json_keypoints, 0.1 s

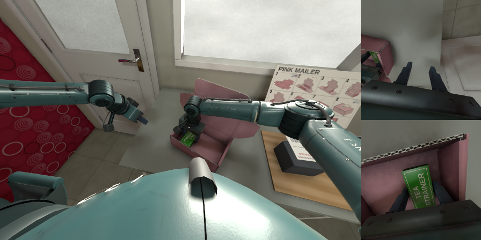R 446 4 22, 0 0 -100, 48 88 0, 62. L 438 231 134, 37 -19 -91, 47 88 0, 44. Base. Head 7 49. Camera 107 10 533, 66 9 -75, 13 -99 0
{"right": {"points": [446.2, 3.8, 141.8, 426.7, -31.7, 21.6, 465.6, 40.2, 21.9]}, "left": {"points": [393.7, 254.2, 243.0, 453.1, 259.3, 133.9, 422.9, 202.4, 133.8]}, "base": [0.0, 0.0, 0.000], "head": [0.130, 0.849]}

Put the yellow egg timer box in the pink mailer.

{"right": {"points": [446.4, 3.8, 179.0, 427.0, -31.6, 58.8, 465.9, 40.4, 59.1]}, "left": {"points": [393.6, 254.2, 243.1, 453.0, 259.3, 134.0, 422.8, 202.4, 134.0]}, "head": [0.132, 0.849]}
